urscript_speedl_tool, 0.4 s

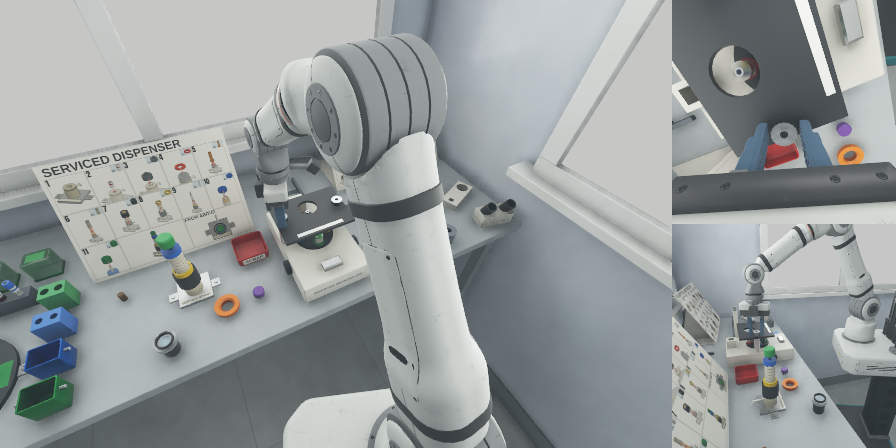R -132 524 530, 0 100 -1, 15 -1 -99, 34. Base. Camera 1525, 0 72 69, 100 0 0

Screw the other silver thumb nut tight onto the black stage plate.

speedl(in_tool([-0.001, -0.002, -0.002, 0.00, 0.02, -2.08]), a=5)
rq_move(176)
set_base([0.000, 0.000, 0.000])
